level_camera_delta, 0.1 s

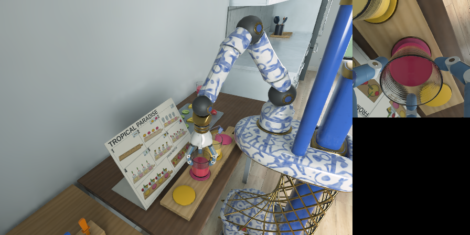R 81 588 627, 0 100 0, -6 0 -100, 75, tips 0 -46 147, 39 23 146, -39 23 147. Base. Camera 691, -2 52 85, 100 4 0

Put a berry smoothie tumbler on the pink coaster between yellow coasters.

R500500500500500500487t500499500i501500500m499500500 B500500500
